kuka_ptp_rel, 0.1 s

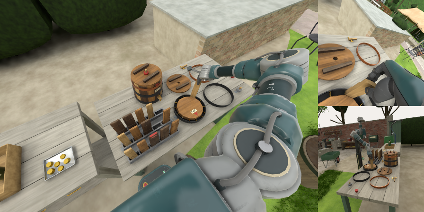R joints 82 77 -124 78 -138 37 -82, 472 -608 205, 5 -1 -100, 54 -84 3, 8, tips 14 34 124, 23 56 126, 7 57 125, -10 43 56, -22 42 51. Torso joints 899. Base. Head -31 58. Camera 111 -43 836, 45 -27 -85, -52 -85 0

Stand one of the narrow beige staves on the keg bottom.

PTP_REL {A1 -0.50, A2 -0.36, A3 0.00, A4 -0.46, A5 -0.17, A6 -0.37, A7 0.47}
GRIP(0.0)
